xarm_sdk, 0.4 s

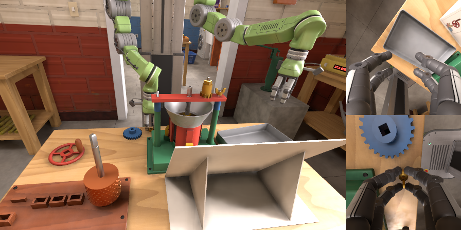R 365 -80 24, 0 0 -100, -100 0 0, 2, tips 19 -10 147, 18 9 147, -18 10 147, -18 -8 147. L 472 433 221, 0 0 -100, 65 -76 0, 43, tips 18 30 147, 18 -29 146, -18 -29 146, -18 29 147. Base. Camera 1051 -90 490, -85 14 -50, 13 99 5
right.set_servo_cartesian([364.8, -80.5, 24.0, 179.9, -0.3, -90.1])
right.set_gripper_position(17)
right.move_thumb(18.6, -9.6, 146.8)
right.move_index(18.4, 8.9, 147.0)
right.move_middle(-18.4, 9.9, 147.3)
right.move_ring(-18.4, -8.5, 147.0)
left.set_servo_cartesian([472.1, 432.6, 220.8, -179.9, 0.2, 40.4])
left.set_gripper_position(287)
left.move_thumb(18.1, 29.6, 146.6)
left.move_index(18.4, -28.9, 146.4)
left.move_middle(-18.4, -28.8, 146.3)
left.move_ring(-18.4, 29.4, 146.6)
base.move(0.0, 0.0, 0.0)

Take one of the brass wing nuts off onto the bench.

right.set_servo_cartesian([364.7, -80.4, 24.1, 179.9, -0.3, -90.1])
right.set_gripper_position(117)
right.move_thumb(18.6, -19.0, 146.5)
right.move_index(18.4, 18.4, 146.7)
right.move_middle(-18.4, 18.8, 147.0)
right.move_ring(-18.4, -18.3, 146.7)
left.set_servo_cartesian([471.8, 432.7, 220.9, -179.9, 0.2, 40.4])
left.set_gripper_position(285)
left.move_thumb(18.1, 29.4, 146.5)
left.move_index(18.4, -29.2, 146.4)
left.move_middle(-18.4, -28.6, 146.3)
base.move(-0.1, 0.0, 0.0)
